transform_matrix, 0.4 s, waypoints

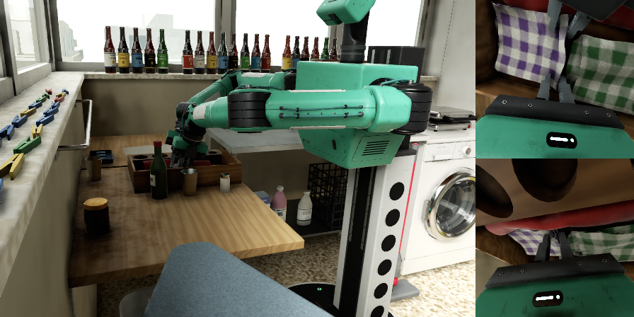R 520 -339 39, 32 35 -88, -94 22 -26, 19. L 521 -247 40, 23 -15 -96, -97 5 -24, 17. Camera 828 925 450, -38 -88 -28, -92 39 3
right matrix: -0.105 -0.941 0.322 0.520 -0.912 0.221 0.347 -0.339 -0.397 -0.257 -0.881 0.039; gripper: 0.019
left matrix: -0.086 -0.968 0.234 0.521 -0.987 0.051 -0.152 -0.247 0.135 -0.245 -0.960 0.040; gripper: 0.017

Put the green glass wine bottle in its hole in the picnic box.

right matrix: -0.117 -0.948 0.297 0.510 -0.913 0.220 0.344 -0.339 -0.392 -0.230 -0.891 0.043; gripper: 0.027
left matrix: -0.083 -0.974 0.210 0.512 -0.987 0.051 -0.155 -0.246 0.141 -0.220 -0.965 0.044; gripper: 0.022
